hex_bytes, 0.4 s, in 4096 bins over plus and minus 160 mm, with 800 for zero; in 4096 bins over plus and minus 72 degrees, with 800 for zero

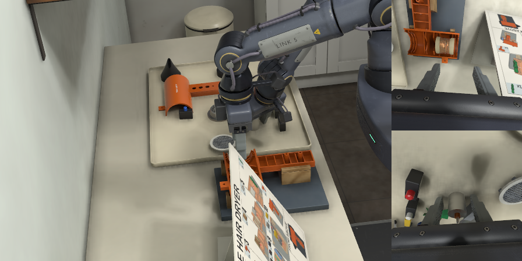R 71 1027 1454, -23 91 35, -83 0 -56, 50. L 19 843 1118, 0 100 0, 7 0 -100, 60. Base. Camera 1810, -5 58 81, 100 9 0

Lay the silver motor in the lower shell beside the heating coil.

7FF803805800800800C20800800800800800800745800800800
